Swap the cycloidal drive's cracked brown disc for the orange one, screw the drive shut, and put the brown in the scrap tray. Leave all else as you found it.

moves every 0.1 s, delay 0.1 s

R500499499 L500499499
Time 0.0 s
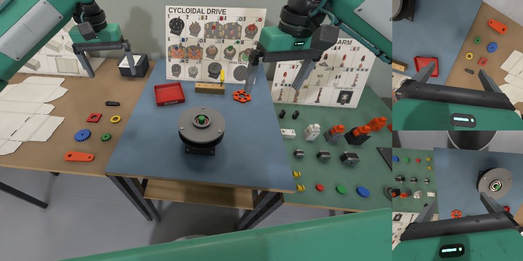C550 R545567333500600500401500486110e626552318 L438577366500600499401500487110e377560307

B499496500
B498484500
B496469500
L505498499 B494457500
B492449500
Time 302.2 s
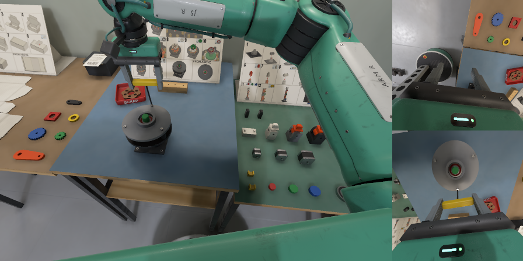C550 R465579353501600500400501491071e556537340 L390568304500600500513500599070e338551236

R502499499500442499500
R501501500500446499500
R501504500500466500500
R501505499500489500500
R501503499500504500500
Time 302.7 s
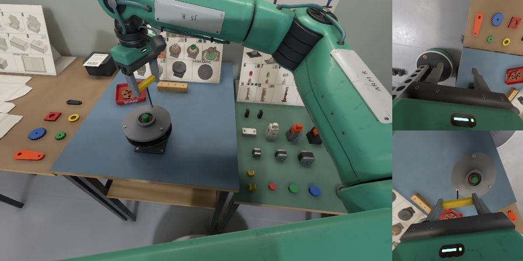C550 R465580353500600500450500413071e555541341 L390568304500600500513500599070e338551236

R501503499500514500500
R501502499500532501500
R501502499500550501500e500494499
R501502500500558501500
R501502500500559501500
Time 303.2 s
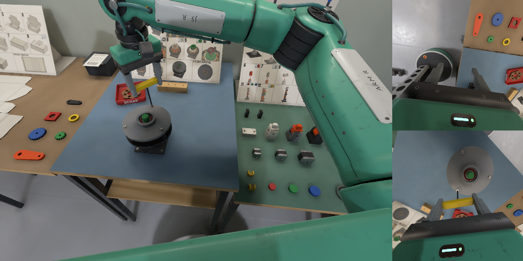C550 R465581353500600500418500443071e556540341 L390568304500600500513500599070e338551236

R501502500500559501500
R501502500500560500500
R501502500500560500500
R501502500501559500500e499492498
R501502500501559501500
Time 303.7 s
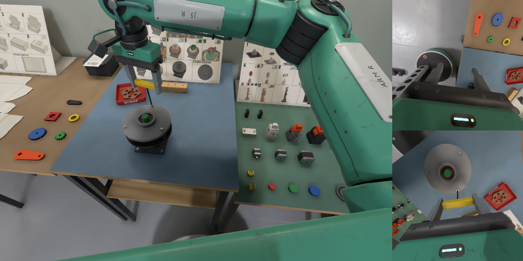C550 R465581353500600499413501549071e556537340 L390568304500600500513500599070e338551236

R502501500501559501500
R502501500500559501500e500490497
R502501501500560500500
R502501500501559500500
R502501500501559500500
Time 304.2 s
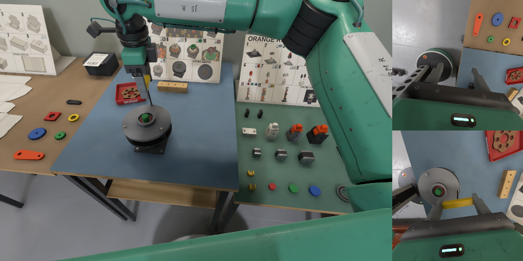C550 R465580353500600499506501600071e556531339 L390568304500600500513500599070e338550236

R502501500501560500500
R502501500501559500500
R502501500501559501500e499487496
R502501499501559501500
R502501499500559501500
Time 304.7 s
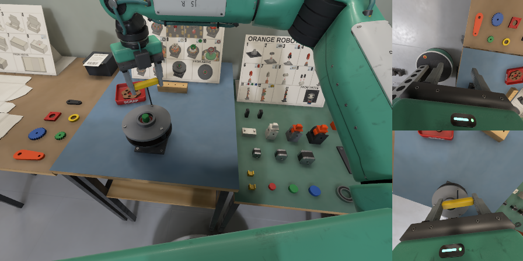C550 R465581353500600500592501539071e557525337 L390568304500600500513500599070e338551236

R502501499500559500500
R502501499500559500500e495485493
R502501498500559500500
R501501498501559500500
R501501498500555501500
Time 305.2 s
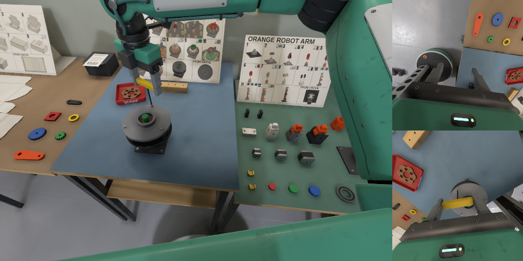C550 R465581353500600500576500435071e556517333 L390568304500600500513500599070e338551236

R502501498500534501500
R502501499500512500500
R501501499
hold
R502500499
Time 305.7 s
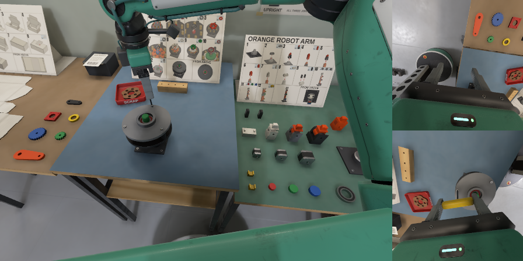C550 R465581353500600501533500405071e555513331 L390568304500600500513500599070e338551236

R502497499500497500500
R502493499500489500500
R501493499500470499500
R501497500500451499500
R501500501500444499500
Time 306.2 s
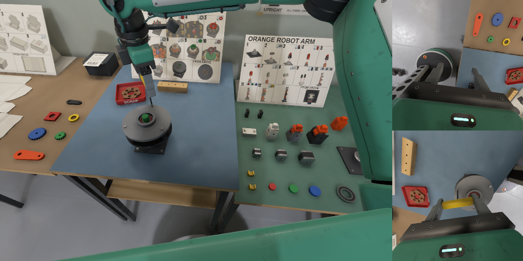C550 R465579353500600501562500421071e556516333 L390568304500600500513500599070e338551236

R501500501500442500500
R501499500500441499500
R501499499500442499500
R500499499500442499500e498512505
R500499499500442499500
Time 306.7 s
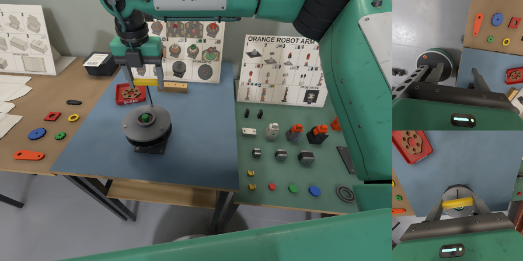C550 R465579353500600500600500509071e557523336 L390568304500600500513500599070e338551236

R500499499500442500500
R501500499500441500500
R501500498500442499500
R501499498500442499500
R500499498500442499500
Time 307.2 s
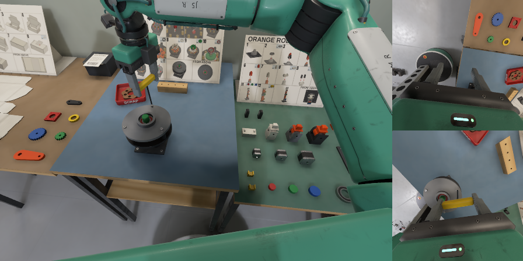C550 R465580353500600500535500594071e556529338 L390568304500600500513500599070e338551236

R501499499500441499500
R501499498500441499500
R501499498500442499500
R501500498499442499500
R502500499500441499500e498506501
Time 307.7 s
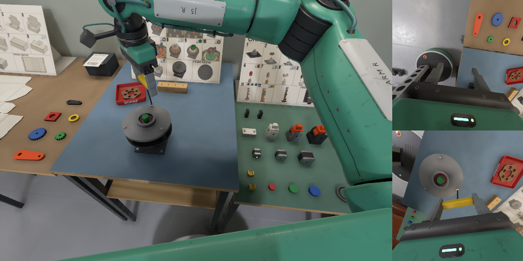C550 R465580353500600500423500564071e556536340 L390568304500600500513500599070e338551236

R502499499500442499500
R501498499500442499500
R501499499500442499500
R502500499500441499500
R502500499500441499500
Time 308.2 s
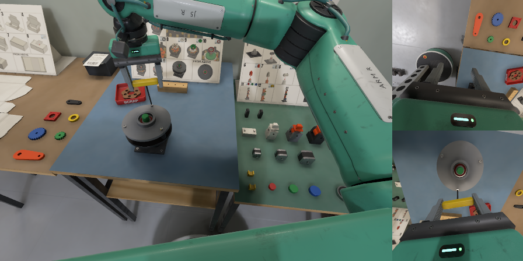C550 R465579353501600500405501469071e555538340 L390568304500600500513500599070e338550236

R502501499499446500500
R501503499500466500500
R501505499
R501503499500504500500
R501503499500514500500
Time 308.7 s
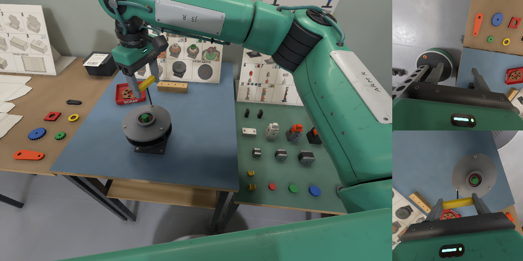C550 R465580353500600501451501413071e555542341 L390568304500600500513500599070e338550236

R501503499500533500500
R501503499500550501500
R501502500500557501500e500494499
R501502500500559501500
R501502500500559501500
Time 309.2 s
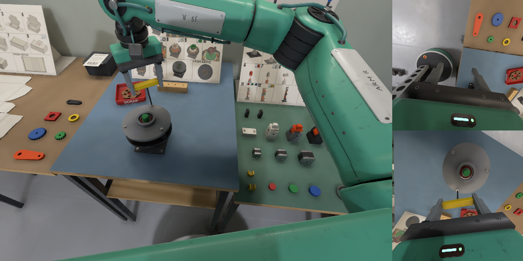C550 R465581353500600500407500463071e556540341 L390568304500600500513500599070e338551236

R501502500500559501500
R501502500500560500500
R501502500500559500500
R501502500501559500500e499492498
R502501500501559501500
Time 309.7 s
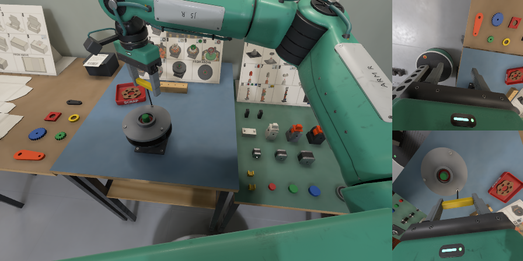C550 R465581353500600499426501567071e556537340 L390568304500600500513500599070e338551236

R502501500501560501500
R502501500500559500500e499490497
R502501500500559500500
R502501500501559500500
R502501500501559500500
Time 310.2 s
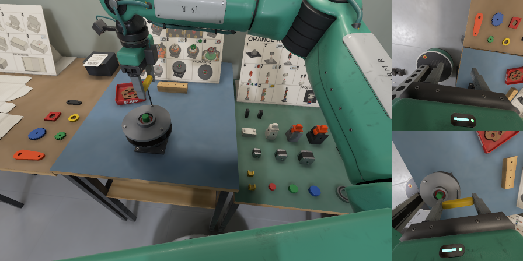C550 R465581353500600499527501596071e556531339 L390568304500600500513500599070e338551236

R502501500500559500500
R502501500500559500500
R502501499501559500500e499486495
R502501499501559500500
R502501499501559501500
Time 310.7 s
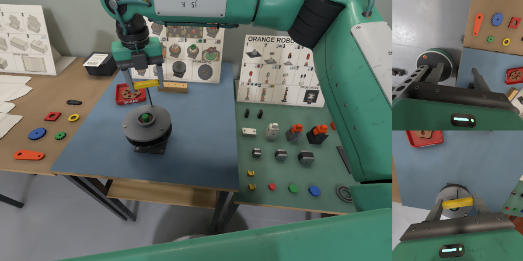C550 R465581353500600500600500507071e557524336 L390568304500600500513500599070e338551236

R502501499500559501500
R502501499500559500500
R501501498500559500500
R501501498500555500500e495484492
R501501498500534500500
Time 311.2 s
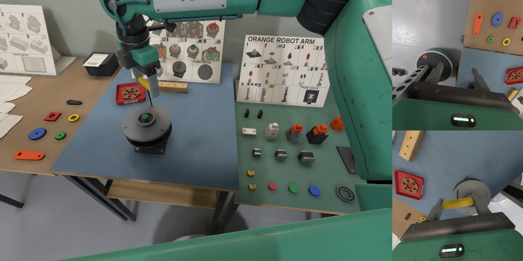C550 R465581353500600500551500414071e555516333 L390568304500600500513500599070e338551236

R501501498500512500500
hold
hold
R502497499500496500500
R502493499500489500500
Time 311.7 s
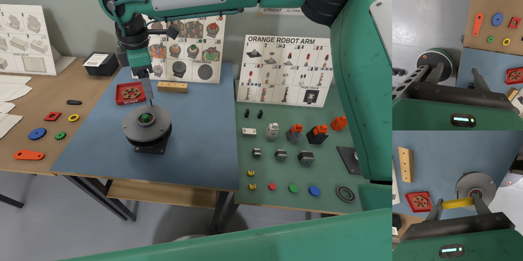C550 R465581353500600501532501405071e555514332 L390568304500600500513500599070e338551236

R501493499499470500500
R501497500500451499500
R501500501500444499500
R501499500500442499500
R501499500500441500500
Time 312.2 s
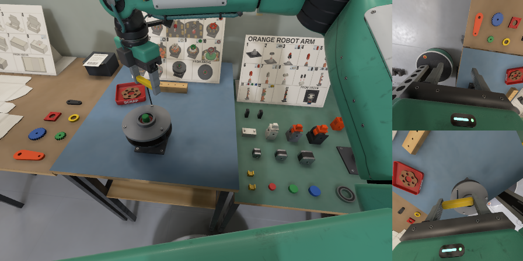C550 R465580353500600500589500455071e556521335 L390568304500600500513500599070e338551236

R501499500500441500500
R501499499500442499500
R500499499500442499500
R500500499500442499500
R500500499500441500500
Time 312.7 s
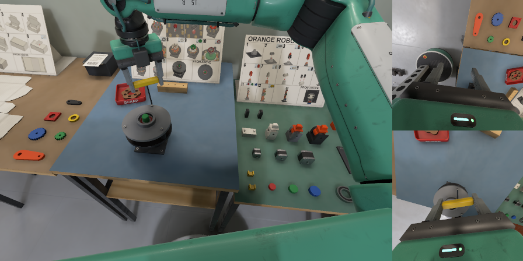C550 R465579353500600500586500551071e556527337 L390568304500600500513500599070e338551236

R501499498500442500500
R501499498500442500500e498507502
R501500499500442499500
R501499498500441499500
R501499498500441499500
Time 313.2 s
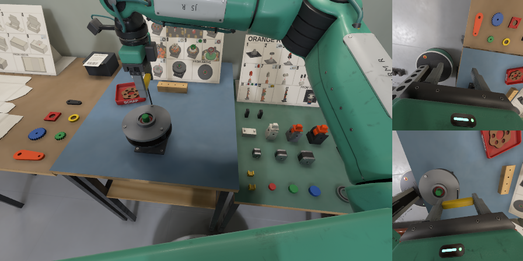C550 R465580353500600500491500600071e556532339 L390568304500600500513500599070e338551236

R501499499500442499500
R501499498500442500500
R501499498500441500500
R502499499500442499500
R502500499500442499500
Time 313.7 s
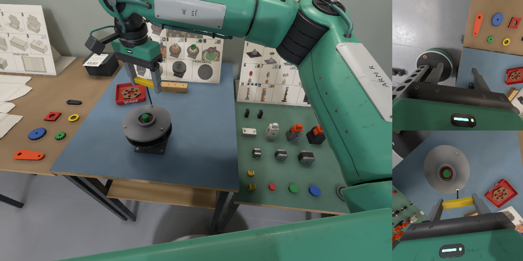C550 R465579353500600500406500535071e556537340 L390568304500600500513500599070e338551236

R501499499500441499500
R501499499500442499500
R501500499500442499500
R502501499500445499500
R502503499500466500500
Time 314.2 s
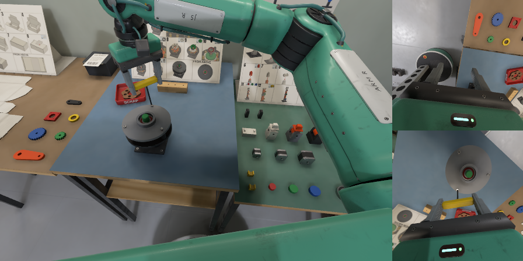C550 R465580353500600500428500431071e555541341 L390568304500600500513500599070e338551236

R501505499500490500500
R501504499500504500500
R501503499500514500500
R501503499500532500500
R501502499500549501500
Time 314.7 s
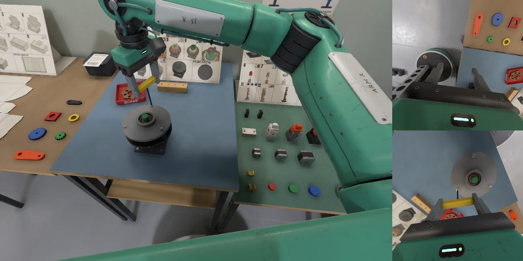C550 R465581353500600501443501418071e555543341 L390568304500600500513500599070e338551236

R501502499500557501500e500494499
R501502500500559501500
R501502500500560501500
R501502500500559501500
R501501500500559500500
